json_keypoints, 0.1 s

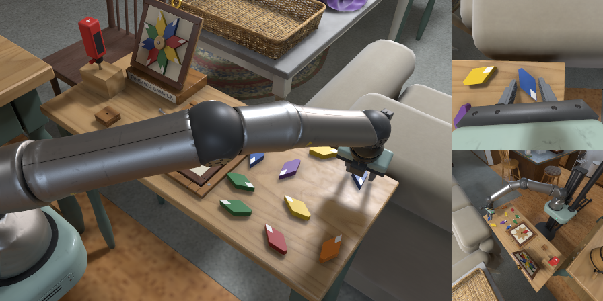R 702 -392 25, 37 4 -93, 11 -99 0, 46. Base. Camera -35 -566 809, 54 44 -72, 63 -78 0
{"arm": {"points": [657.7, -397.0, 136.0, 698.0, -359.0, 24.6, 705.4, -424.7, 24.5]}, "base": [0.0, 0.0, 0.000]}

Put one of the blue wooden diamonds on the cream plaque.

{"arm": {"points": [657.7, -397.0, 136.2, 700.3, -378.9, 24.7, 703.2, -404.8, 24.7]}}
